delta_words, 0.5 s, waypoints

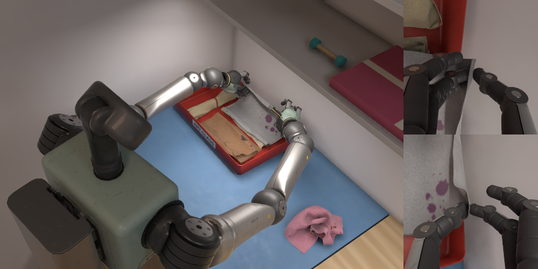R 314 1220 1265, 0 47 88, 59 -71 38, 0, tips 0 -12 146, 23 30 147, 0 5 143, -23 30 147. L 185 1231 1449, 61 58 54, 44 -81 38, 0, tips 0 11 145, 23 -19 146, 0 -6 144, -23 -19 147. Base. Camera 1349, 0 73 69, 100 -1 0

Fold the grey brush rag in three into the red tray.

R right 4 down 19 away 4 tipnear 2 cw 1 tipleft 1t500504498i500500500m500492496r500501501 L right 4 down 19 away 3 tipaway 0 open 1t500497499i500500500m500507497r500500500 B500500500
